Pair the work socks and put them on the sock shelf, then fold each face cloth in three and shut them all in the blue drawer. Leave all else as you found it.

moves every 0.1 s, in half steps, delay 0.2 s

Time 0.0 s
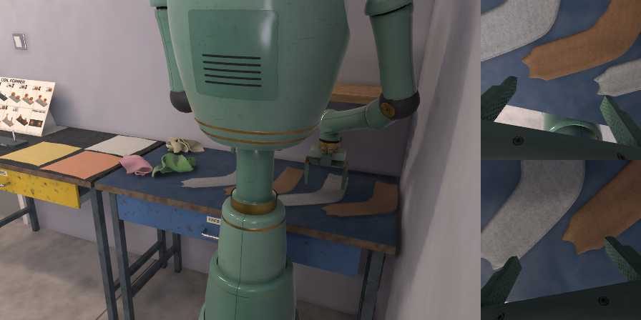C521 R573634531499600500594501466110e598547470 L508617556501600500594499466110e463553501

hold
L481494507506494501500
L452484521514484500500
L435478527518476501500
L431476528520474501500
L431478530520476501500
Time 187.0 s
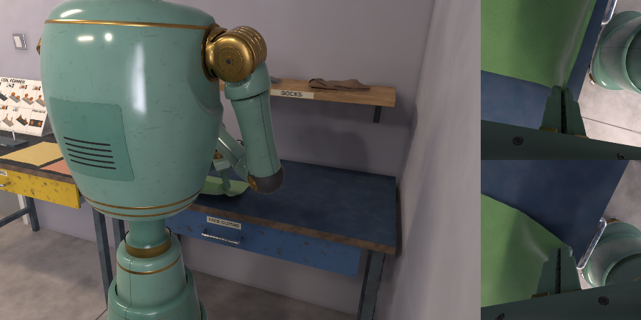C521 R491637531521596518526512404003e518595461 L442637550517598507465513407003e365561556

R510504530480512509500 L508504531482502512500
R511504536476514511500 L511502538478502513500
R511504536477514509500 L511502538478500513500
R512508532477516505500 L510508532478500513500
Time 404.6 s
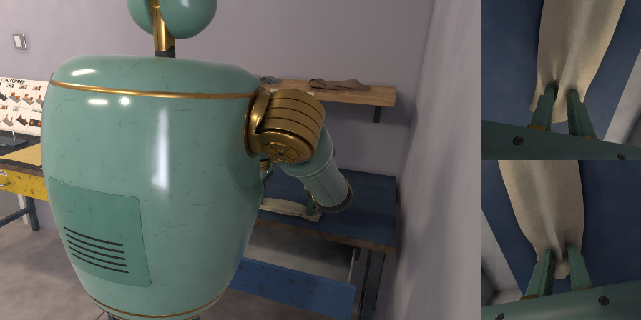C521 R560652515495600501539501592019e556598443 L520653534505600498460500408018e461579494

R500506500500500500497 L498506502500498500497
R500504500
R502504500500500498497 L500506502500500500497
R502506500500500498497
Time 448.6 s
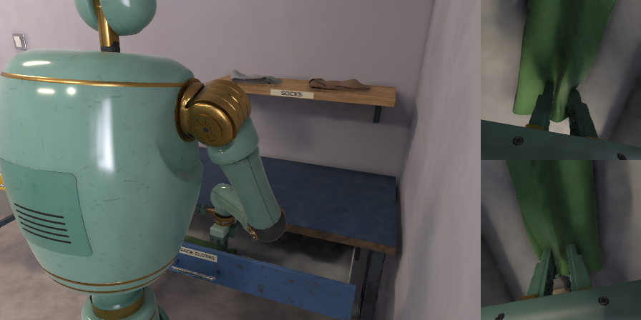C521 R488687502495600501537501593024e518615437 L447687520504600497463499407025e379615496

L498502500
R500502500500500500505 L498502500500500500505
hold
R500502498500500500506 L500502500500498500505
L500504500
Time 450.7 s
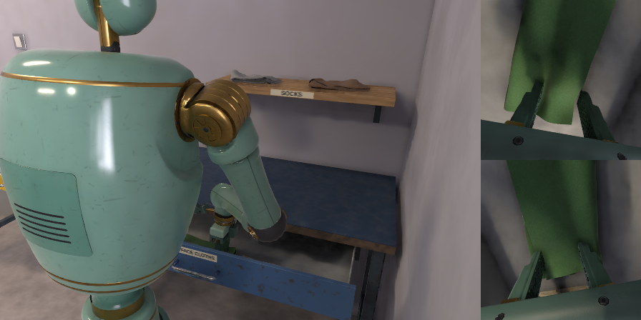C521 R488686502495600501537501593045e518615437 L447687519504600497463499407046e379615496

R499466496 L501464496
R497456495 L499454494
R497450493 L497450493
R497454493 L497454493
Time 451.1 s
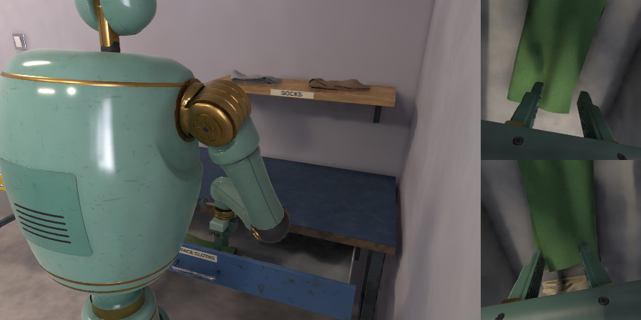C521 R487680501495600501537501593045e520614436 L447680519504600497463499407046e377615496

R497472495 L499472496
hold
hold
hold
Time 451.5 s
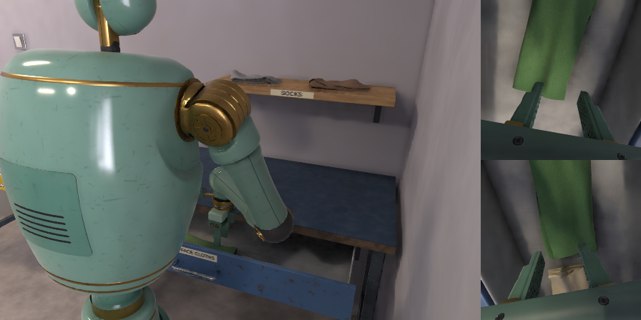C521 R487672500495600501537501593045e522614435 L446672518504600497463499407046e375614497

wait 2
R504514501500498498505 L494476501
R508530501 L488456502
R508534501500500500497 L483448504
R506532501 L483448504
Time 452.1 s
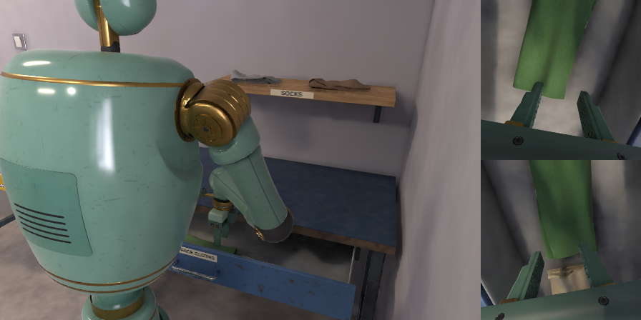C521 R487672500495600501537501593047e522614435 L446672518504600497463499407046e374614497

R504528501 L485450506
R500524500 L485450506
R500522500 L483448506
R500520500 L483452506
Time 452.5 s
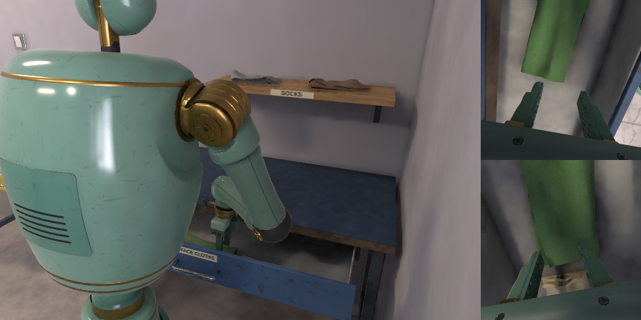C521 R489680501496600501537501593047e521614435 L442659519504600497463499407046e371612500

R500512500 L489470505
hold
hold
hold
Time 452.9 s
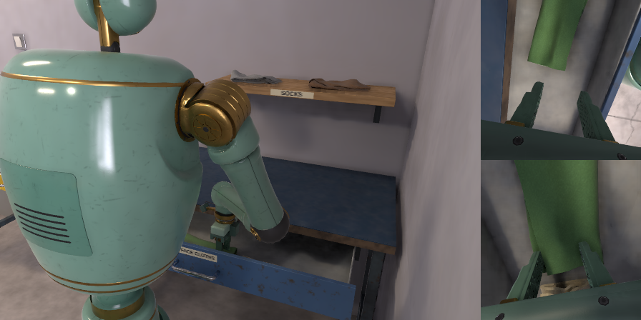C521 R489685501496600501537501593047e520615436 L439650520504600497463499407046e368609504

hold
R500500500
R500502500
R500504500
R500504500
R500504500
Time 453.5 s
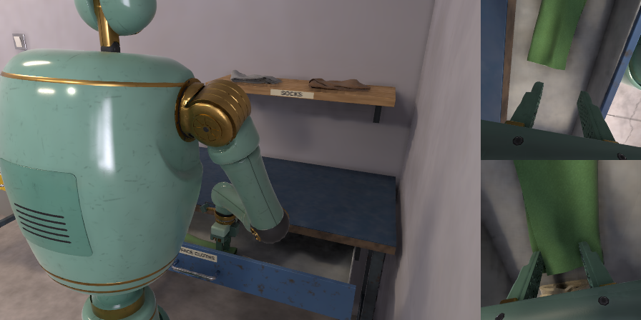C521 R489685501496600501537501593047e520615436 L439650520504600497463499407046e368609505

R500504500
R500504500
R498504500
R498504500
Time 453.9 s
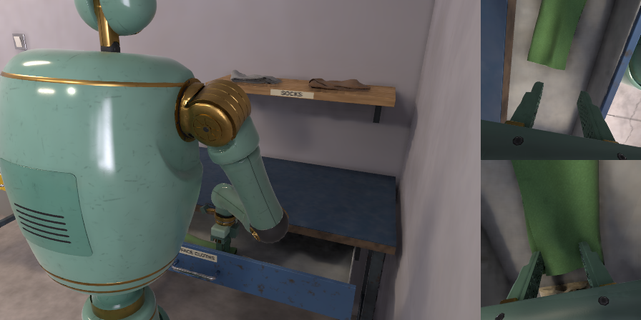C521 R489686501496600501537501593047e519615436 L439650520504600497463499407046e368609505

R500504498500498500497
R500504498
R500502500500500500497
R500502500
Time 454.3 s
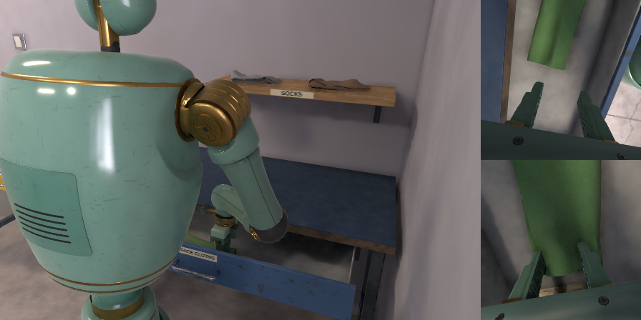C521 R489687501495600501536501593044e519615436 L439650520504600497463499407046e368609505

R500502500500500500497
hold
R500504500500500500497
hold
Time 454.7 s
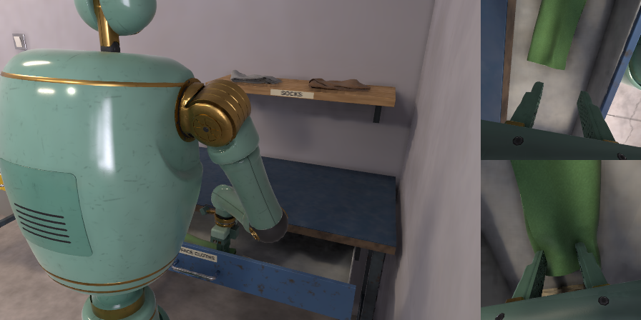C521 R489687501495600501536501593039e519615436 L439650520504600497463499407046e368609505

R500502498500500500497
hold
R500502500500500500497
hold
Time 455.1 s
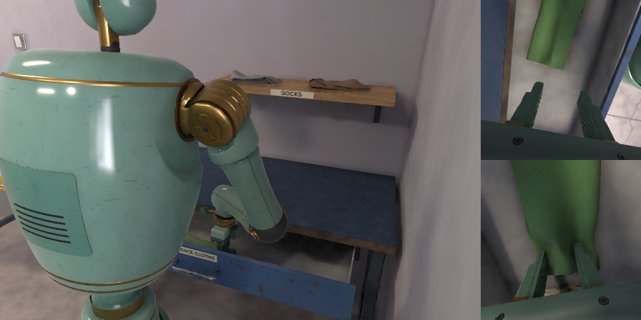C521 R489687501495600501536501593034e519615436 L439650520504600497463499407046e368609505

R500504500500500500497
hold
R500502498500500498497
hold
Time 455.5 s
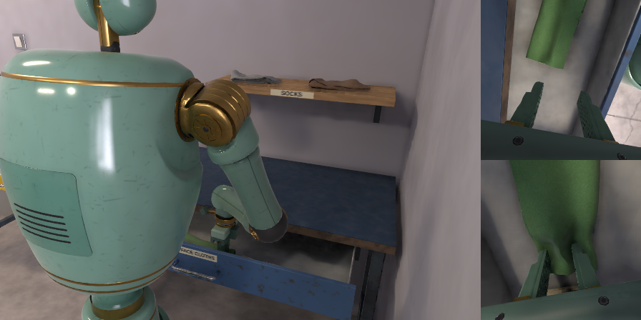C521 R489688501495600501536501593029e519615436 L439650520504600497463499407046e368609505

R500504498500500500497
hold
R500502500500500500497
hold
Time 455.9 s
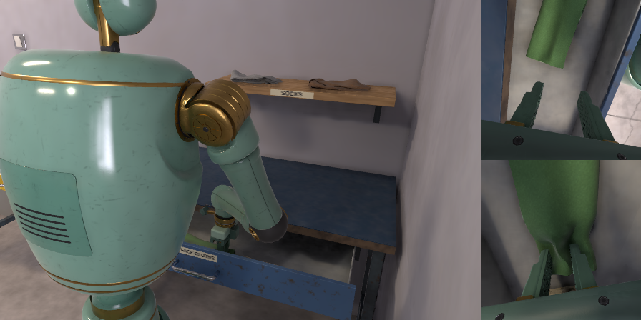C521 R489688501496600501536501593025e519615436 L439650520504600497463499407046e368609505

R500504498500500500497
hold
R500504498500500500497
hold
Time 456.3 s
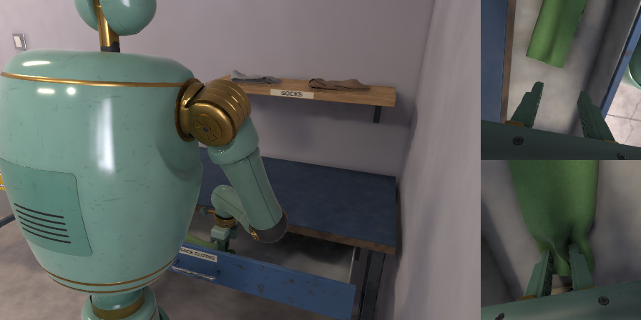C521 R489688501496600501536501593021e519615436 L439650520504600497463499407046e368609505

R500502498500500500497
hold
R500504498500500500497
hold
R500504498500500500497
hold
R500504498500502500497
hold
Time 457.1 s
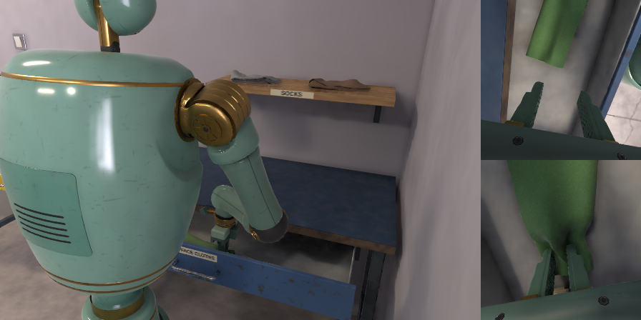C521 R489687501495600501536500593017e519615436 L439650520504600497463499407046e368609505

R498504498498500500497
hold
R500504498500500500497
hold
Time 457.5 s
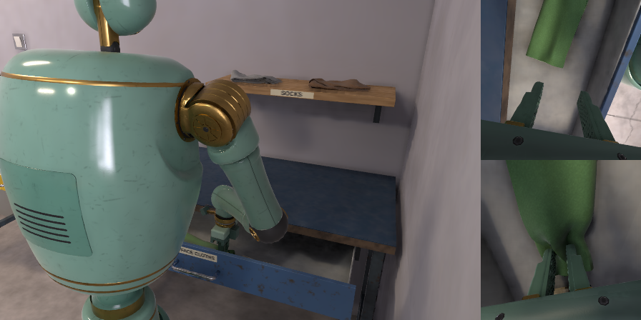C521 R489687501495600501536501593016e519615436 L439650520504600497463499407046e368609505

R500504498500500500497
hold
R500504498500500500497
R498500498 L500498502498500498493
R496480499500500500497 L491492509497500493500
R492460501498500500497 L482484516496500487500e469498493
R490448503500500500497 L475482519494500485500e461498490
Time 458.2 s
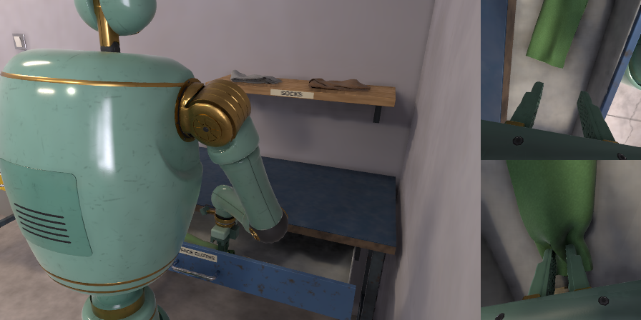C521 R488687501495600501536500593015e519615436 L439649520505600497463499407038e368609505

R490446501500500500497 L475482517494500485500
R490448499498500500497 L477482519494500483500
R490448501 L477482519494500483500
R490446501500500500497 L475482519494500485500
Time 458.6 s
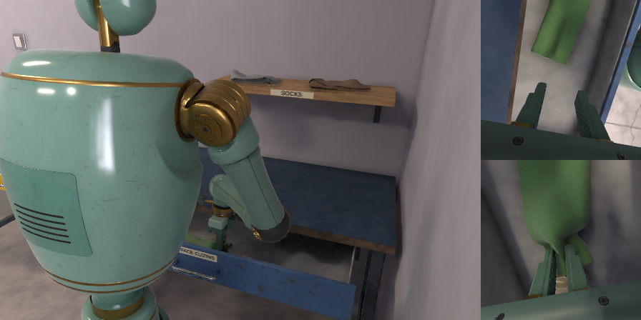C521 R487677501495600501536500593013e520614436 L434646524515599493463499407039e360608503

R488448500 L477480519494498485500
R483448504498500500497 L477480519494498485500
R477444509 L477480519494500485500
R474442510 L479480519494500483500
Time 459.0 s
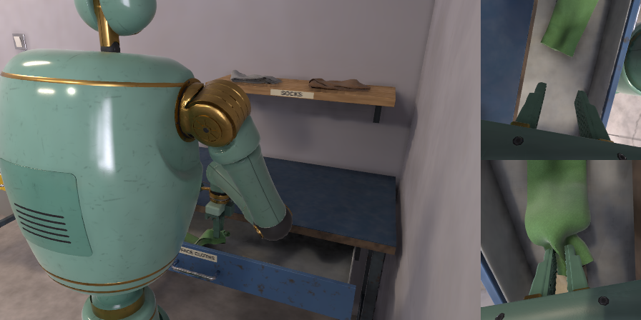C521 R484665501495600501536500593013e521613437 L429642528527596489463499407039e352606502

R472444510500500500500 L481482519494500483500
R472446510 L491484521494500485500e493498495
R473448508 L505488523494500487500e508504501
R473446508 L513488524494500487500
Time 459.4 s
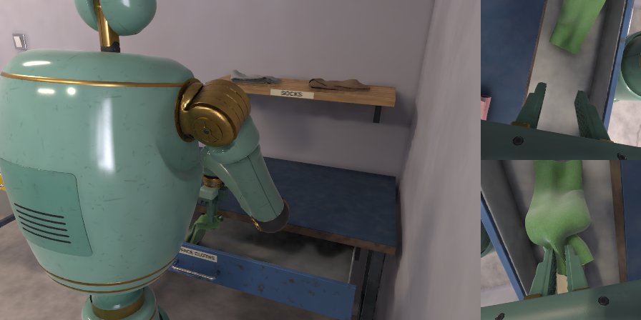C521 R480654503496600501536501593013e520612443 L425638532537592485463500407039e345604501

R475444508 L512486526494500487500
R479440507e525456554 L510486526494500485500
R481438505e536440560 L511488524496500485500
R485438504e536434560 L513488522496500487500
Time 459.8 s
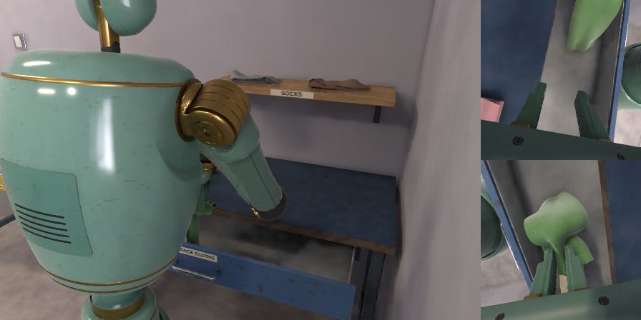C521 R473641505496600501537500593013e520608452 L427635538548586480463499407039e347604502

R486438502e525438552 L513486522494500487500
R483436504e514444546 L511486524494500485500
R483434506e508444546 L511488524496500485500
R483436504e504444543 L511488522496500487500
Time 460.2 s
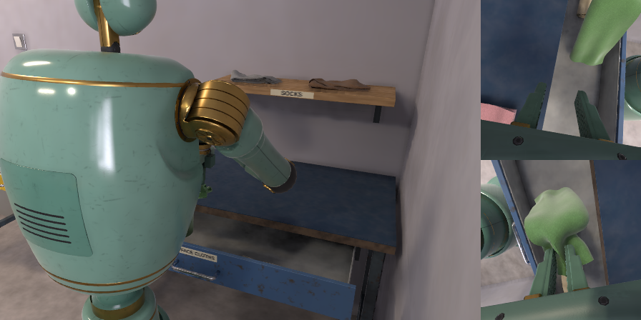C521 R469627506496600501537500593013e527594465 L429632544557579476462499407039e350604504

R487438506 L513486524496500487500
R494444511502500500500 L513486524494500487500
R504448517504500499500 L513486522494500485500
R508450517506500499500 L513486522496500485500
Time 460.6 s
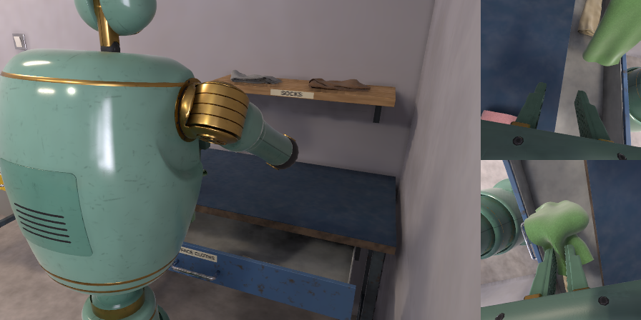C521 R466615507496600501536500593013e528582474 L432630548564572473462499408039e354604506

R508450515506500499500 L513486524496500487500
R508448513507500497497 L511486524494500487500
R510448514507500497500 L509486522494500485500
R510450514506500499500 L509486522496500485500
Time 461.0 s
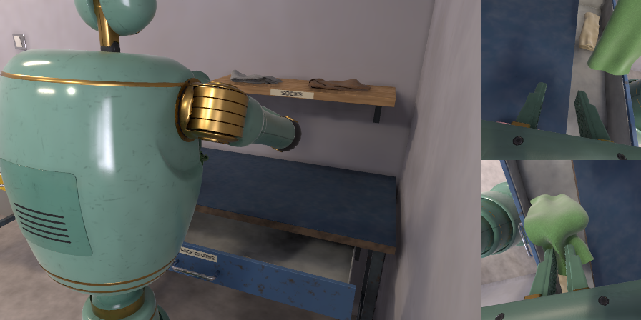C521 R467602511497600505536496593013e530571479 L435627554572563470462499408039e358603509

R512452514506500499497 L511486520496500487500
R517464525507500497500 L508490511
R521478535507500495500
R521482539508500497500
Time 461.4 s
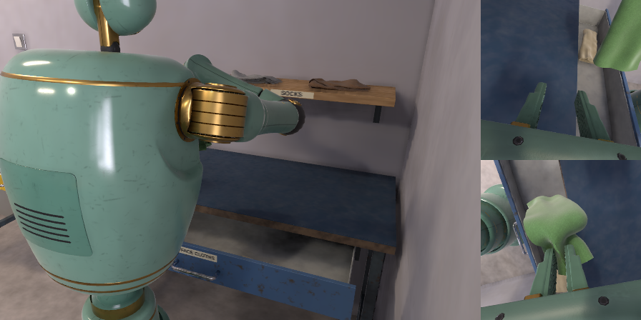C521 R469592514499600510536492593013e532561481 L437624559577554467461500408039e362602512

R521482539510500497500
R525482538511500495500
R525482536509500495497
R525482538508500497500e504488501
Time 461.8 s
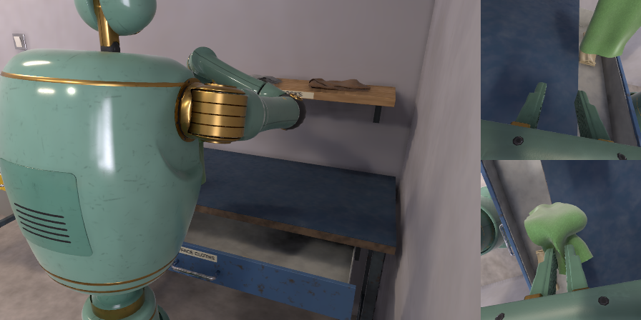C521 R474586523501599516536485592012e532558481 L438623560578553467461500408039e362602513

R523484538508500497500
R521490533508500497500
R520496531508500497500
R518500529508500497500
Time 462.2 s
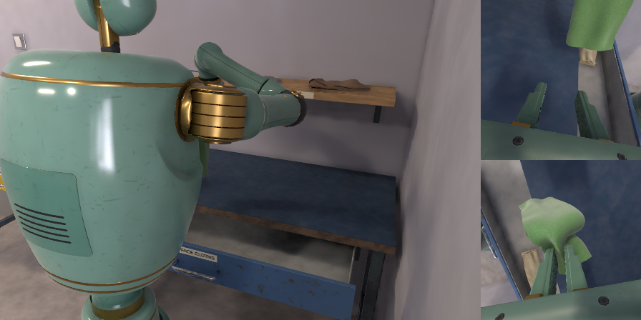C521 R479583532504597522536478591012e533556482 L438623560578553467461500408039e362602513

R518500529508500497500
R518500529507500497500
R516498529507500497500
R514498528508500497500
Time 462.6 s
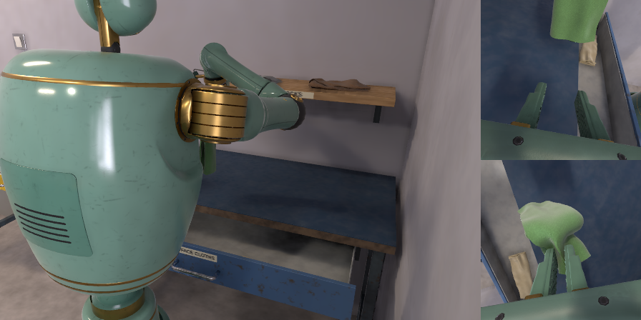C521 R484583539506596527535472589012e532559482 L438623560578553467461500408039e362602513

R514500526e488520500
R511500520504500499500
R504500513
R501498510
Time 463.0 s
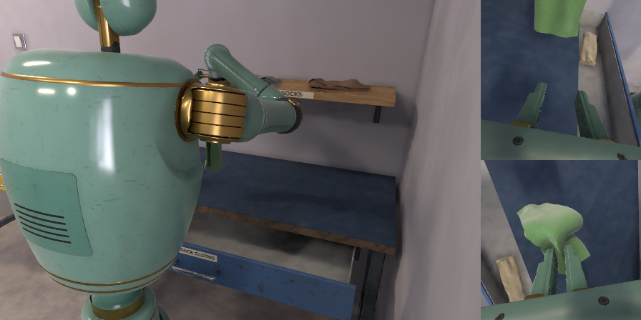C521 R487583545507595531534468588012e530562482 L438623560578553467461500408039e362602513

R503498510
R505498509
R505498507
R501498504502500500500
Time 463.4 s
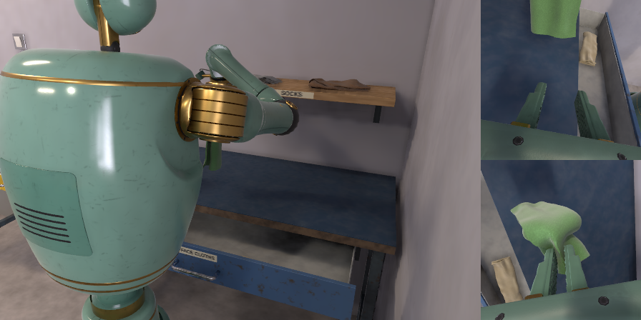C521 R488583548508594532534467588012e528563483 L438623560578553467461500408039e362602512

R500500502
hold
hold
hold
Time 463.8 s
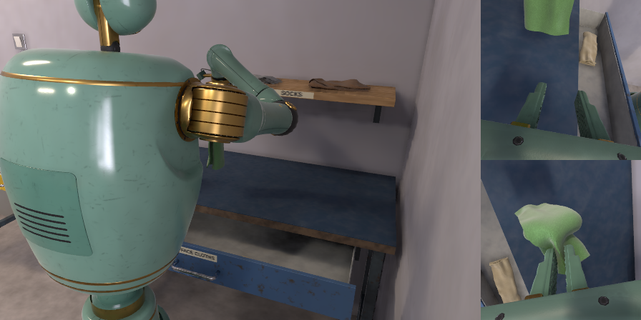C521 R489583549508594533534467588012e528563483 L438623560578553467461500408039e362602512

hold
hold
hold
hold
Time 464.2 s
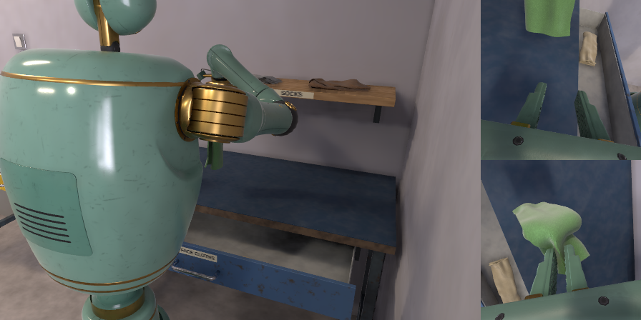C521 R489583549508594533534467588012e528563483 L438623560578553467461500408039e362602512

hold
hold
hold
hold
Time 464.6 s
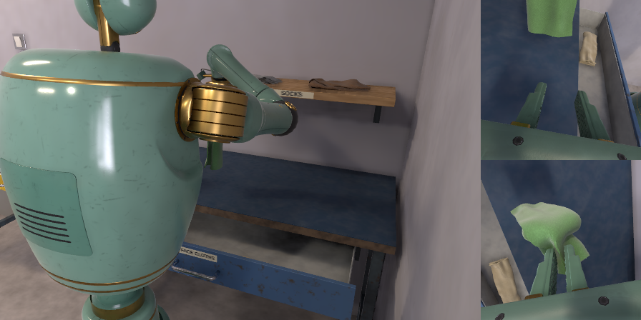C521 R489583549508594533534467588012e528563483 L438623560578553467461500408039e362602512

hold
hold
hold
hold
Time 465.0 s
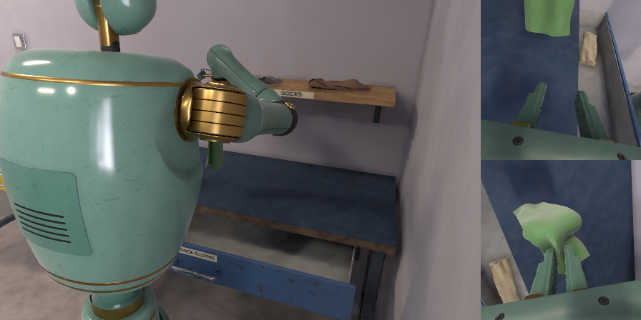C521 R489583549508594533534467588012e528563483 L438623560578553467461500408039e362602512

hold
hold
hold
hold
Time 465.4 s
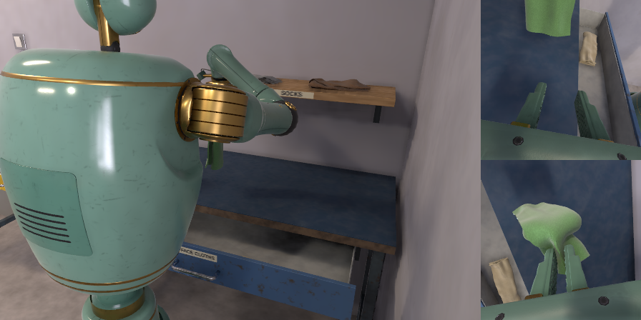C521 R489583549508594533534467588012e528563483 L438623560578553467461500408039e362602512

hold
hold
hold
hold
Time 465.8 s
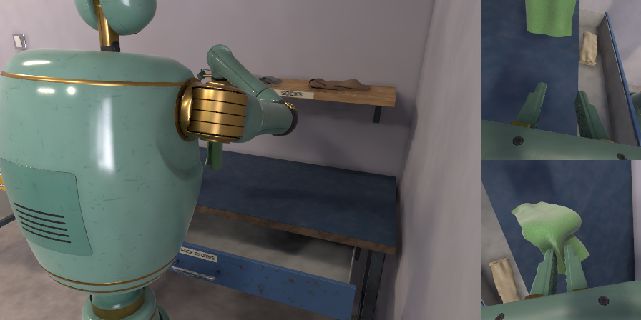C521 R489583549508594533534467588012e528563483 L438623560578553467461500408039e362602512

hold
hold
hold
hold
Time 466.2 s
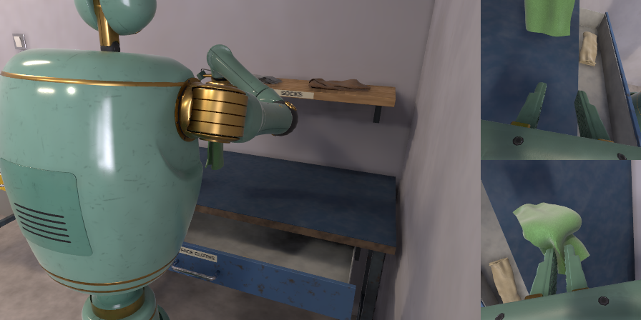C521 R489583549508594533534467588012e528563483 L438623560578553467461500408039e362602512

hold
hold
hold
hold
hold
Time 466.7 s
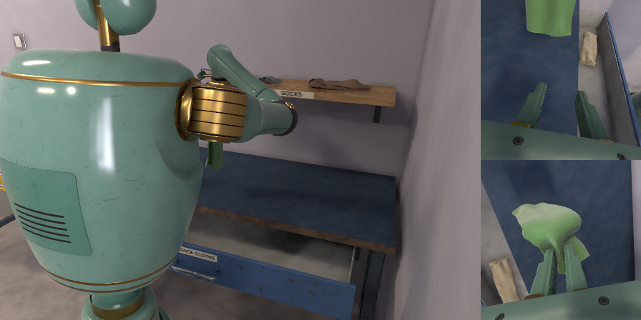C521 R489583549508594533534467588012e528563483 L438623560578553467461500408039e362602512

hold
hold
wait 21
L507500497500492498500
R498498498 L515502496501486496500
